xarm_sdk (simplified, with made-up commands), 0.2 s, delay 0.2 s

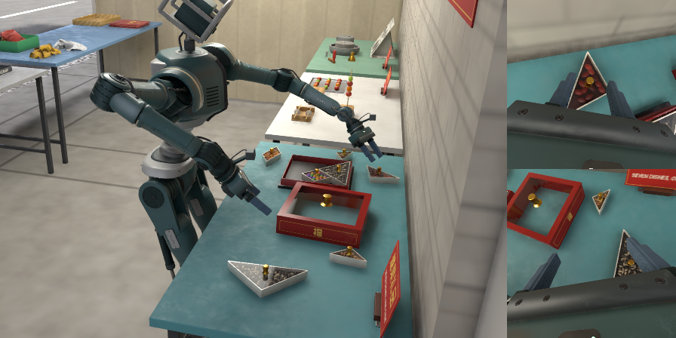R 388 -439 207, 63 33 -70, 47 -88 1, 110. L 700 281 92, 66 -35 -66, -46 -89 1, 52. Base. Camera 658 -1761 903, -20 89 -41, 97 23 3
right.set_servo_cartesian([388.4, -438.7, 207.0, 179.4, -45.6, 28.2])
right.set_gripper_position(850)
left.set_servo_cartesian([699.8, 280.6, 92.5, 179.4, -48.3, -26.7])
left.set_gripper_position(402)
base.move(0.0, 0.0, 0.0)

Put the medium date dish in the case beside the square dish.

left.set_servo_cartesian([704.9, 277.1, 80.1, 179.3, -48.4, -26.8])
